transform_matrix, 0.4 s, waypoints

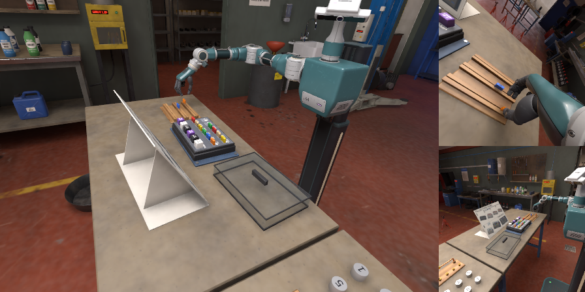R 503 -536 86, -1 0 -100, 100 1 -1, 29, tips 15 25 124, 24 69 125, 7 69 125, -10 41 66, -21 39 59. Base. Camera 939 694 545, -41 -74 -53, -89 46 5
matrix: -0.006 1.000 -0.009 0.503 1.000 0.006 0.002 -0.536 0.002 -0.009 -1.000 0.086; gripper: 0.029; thumb: 0.015 0.025 0.124; index: 0.024 0.069 0.125; middle: 0.007 0.069 0.125; ring: -0.010 0.041 0.066; little: -0.021 0.039 0.059
base: 0.000 0.000 0.000

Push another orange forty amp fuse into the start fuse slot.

matrix: -0.005 1.000 -0.009 0.501 1.000 0.005 -0.002 -0.559 -0.002 -0.009 -1.000 0.060; gripper: 0.030; index: 0.024 0.068 0.125; little: -0.021 0.039 0.058
